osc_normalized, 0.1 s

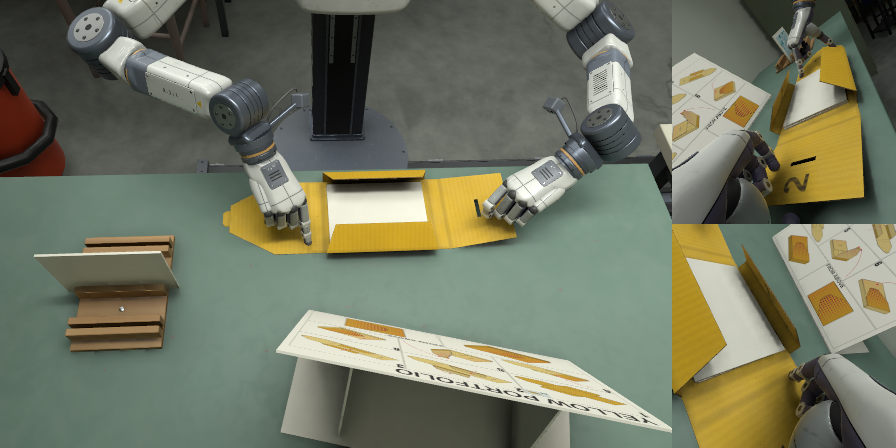R 567 -140 10, 0 -1 -100, 85 53 0, 76, tips 15 -15 121, 15 108 123, 6 44 74, -10 40 67, -21 39 60. L 578 242 16, 12 -25 -96, -41 87 -28, 30, tips 16 -16 107, 16 -78 108, 6 -44 74, -10 -40 66, -22 -39 60. Camera 1067 -108 832, -50 5 -86, 5 100 3

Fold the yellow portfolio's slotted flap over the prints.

[0.000, 0.000, 0.000, 0.000, 0.000, 0.000, -0.28, 0.000, 0.000, 0.000, 0.000, 0.000, 0.000, 0.000, 0.000, 0.000, 0.000, 0.000, 0.000, 0.000, 0.000, 0.000, 0.001, -0.046, 0.008, -0.012, -0.008, 0.006, 0.39, 0.000, 0.000, 0.000, 0.000, 0.000, 0.000, 0.000, 0.000, 0.000, 0.000, 0.000, 0.000, 0.000, 0.000, 0.000]
